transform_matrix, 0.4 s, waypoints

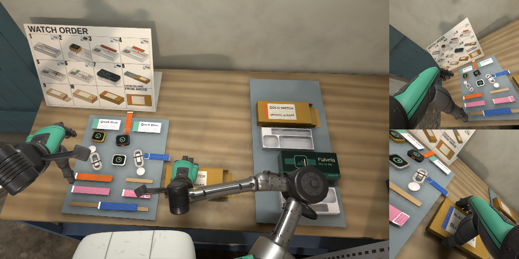R 452 -118 27, 1 -1 -100, 96 -27 1, 86, tips 15 -4 124, 21 98 125, 4 98 126, -12 97 121, -28 95 107. L 478 125 296, 0 0 -100, -100 0 0, 96, tips 15 12 123, 21 -106 124, 4 -106 125, -13 -107 122, -28 -104 102. Base. Camera 162 -117 907, 46 -8 -88, -21 -98 -2
right matrix: 0.265 0.964 0.006 0.452 0.964 -0.265 -0.009 -0.118 -0.007 0.008 -1.000 0.027; gripper: 0.086; thumb: 0.015 -0.004 0.124; index: 0.021 0.098 0.125; middle: 0.004 0.098 0.126; ring: -0.012 0.097 0.121; little: -0.028 0.095 0.107
left matrix: -0.001 -1.000 0.002 0.478 -1.000 0.001 -0.002 0.125 0.002 -0.002 -1.000 0.296; gripper: 0.096; thumb: 0.015 0.012 0.123; index: 0.021 -0.106 0.124; middle: 0.004 -0.106 0.125; ring: -0.013 -0.107 0.122; little: -0.028 -0.104 0.102
base: 0.000 0.000 0.000

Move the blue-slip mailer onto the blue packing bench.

right matrix: 0.265 0.964 0.007 0.452 0.964 -0.265 -0.009 -0.118 -0.006 0.009 -1.000 0.027; thumb: 0.015 -0.005 0.124; index: 0.021 0.099 0.125; middle: 0.004 0.099 0.126; ring: -0.012 0.098 0.121
